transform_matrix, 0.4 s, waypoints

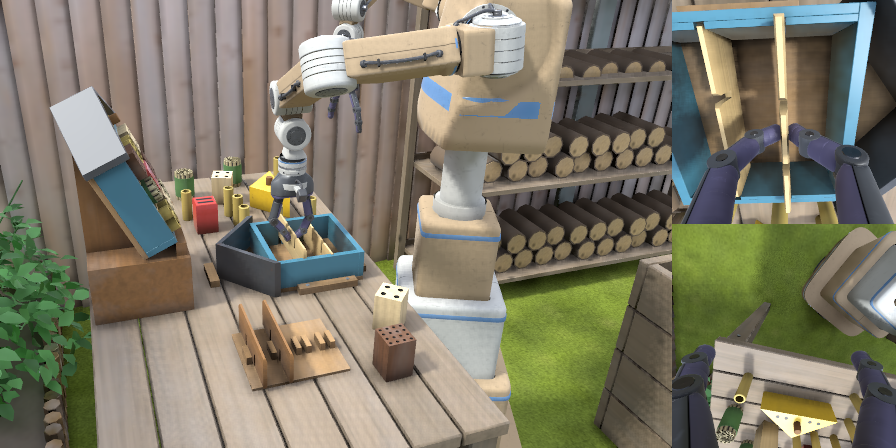R 300 -333 192, 0 0 -100, -58 82 0, 126, tips 0 -74 146, 0 74 147. L 387 173 80, -1 1 -100, 91 41 0, 1, tips 0 10 145, 0 -8 146. Base. Camera 244 1413 715, 3 -90 -44, -100 -6 4
right matrix: -0.815 -0.579 0.000 0.300 -0.579 0.815 -0.001 -0.333 0.001 0.000 -1.000 0.192; gripper: 0.126; thumb: 0.000 -0.074 0.146; index: 0.000 0.074 0.147
left matrix: -0.408 0.913 -0.008 0.387 0.913 0.408 0.007 0.173 0.010 -0.004 -1.000 0.080; gripper: 0.001; thumb: 0.000 0.010 0.145; index: 0.000 -0.008 0.146
base: 0.000 0.000 0.000

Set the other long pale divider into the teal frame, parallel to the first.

right matrix: -0.815 -0.579 0.000 0.300 -0.579 0.815 -0.001 -0.333 0.001 -0.001 -1.000 0.192
left matrix: -0.408 0.913 -0.005 0.386 0.913 0.408 0.000 0.174 0.002 -0.005 -1.000 0.060; gripper: 0.000; thumb: 0.000 -0.004 0.138; index: 0.000 0.010 0.137
